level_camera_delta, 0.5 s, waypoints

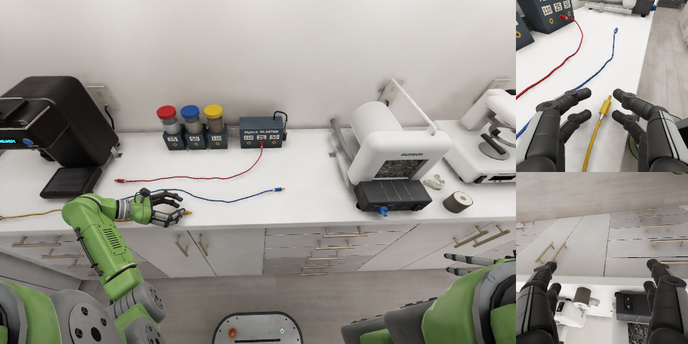R 612 605 162, 15 88 44, -99 13 8, 126, tips 18 -74 147, 18 74 147, -18 74 147, -18 -74 147. L -278 647 360, 76 56 34, 41 0 -91, 30, tips 18 23 146, 18 -23 147, -18 -24 147, -18 24 146. Base. Camera 683, 0 78 63, 100 0 0

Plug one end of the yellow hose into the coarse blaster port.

R500500500r500500500 L500509500500500500484t500492500i500509500m500509500r500491500 B500500500
